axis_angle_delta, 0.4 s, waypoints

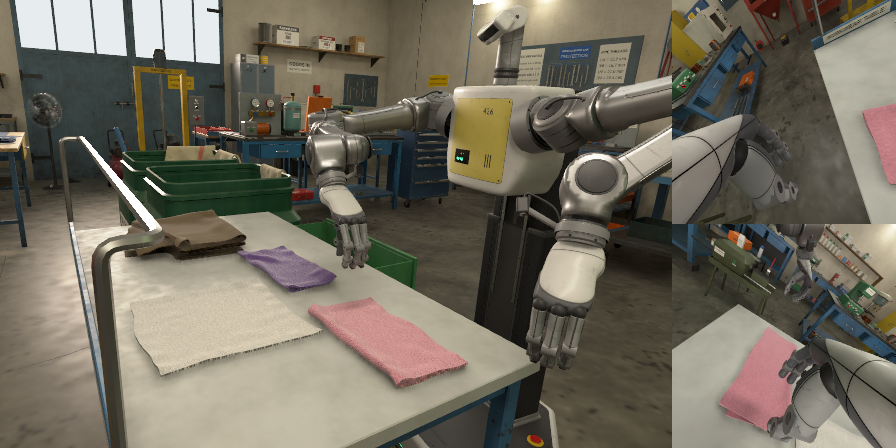R 587 182 927, -1 -1 -100, -2 100 -1, 57, tips 13 14 134, 25 87 135, 7 87 136, -11 88 131. L 474 591 921, -14 -10 -98, -81 -55 17, 31, tips 15 -27 134, 25 -74 136, 7 -75 136, -11 -75 132. Base. Camera 977 976 1236, -40 -88 -26, -92 40 4

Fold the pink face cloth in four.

right position: -1.4 13.9 -6.3; rotation: 0.16 -0.03 0.99 8.3; gripper: 5.7; thumb: 0.0 0.1 0.0; index: 0.0 0.0 0.0; middle: 0.0 0.0 0.0; ring: 0.0 0.0 0.0
left position: 0.0 0.0 0.0; gripper: 3.1; thumb: 0.0 0.0 0.0; index: 0.0 0.0 0.0; middle: 0.0 0.1 0.0; ring: 0.0 0.0 0.0
base: 0.0 0.0 0.0
